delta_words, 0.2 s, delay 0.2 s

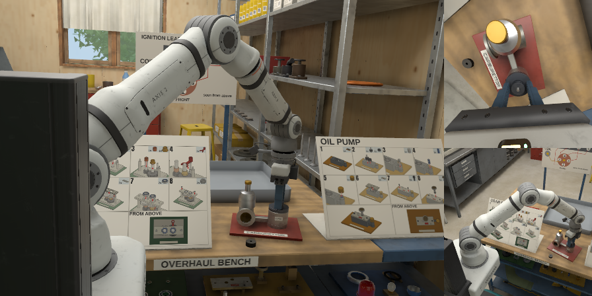R 187 395 1090, 0 100 -1, 28 1 96, 36. Base. Camera 476, 1 22 98, 100 -5 0

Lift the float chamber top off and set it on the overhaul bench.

R down 2 tipaway 0 close 17 B500500500
